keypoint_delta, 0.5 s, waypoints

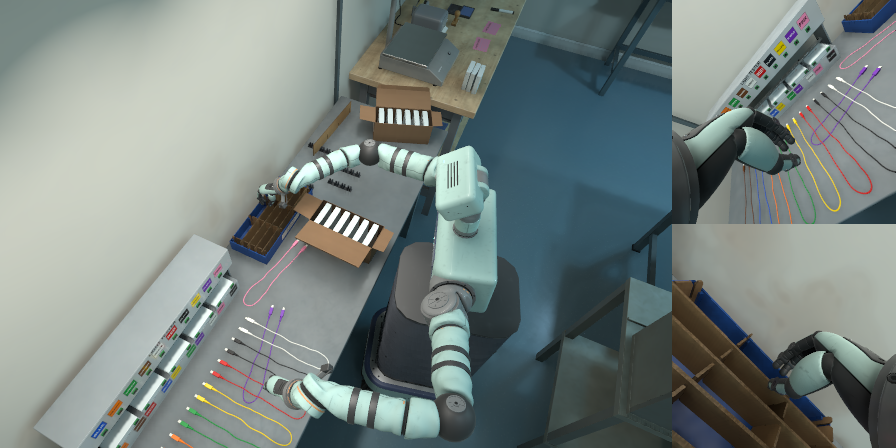R -217 1258 988, -10 99 3, -91 -10 39, 12, tips 12 27 105, 20 52 105, 6 52 106. L -101 1126 279, 0 100 0, 93 0 -37, 13, tips 13 -27 105, 20 -53 105, 6 -53 106. Base. Camera 1348, 3 81 58, 100 -3 0

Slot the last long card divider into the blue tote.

R588478676504500498505501501t501500500i500500500m500500500 L500499501505501498497501501t500500500m500500500 B500500500
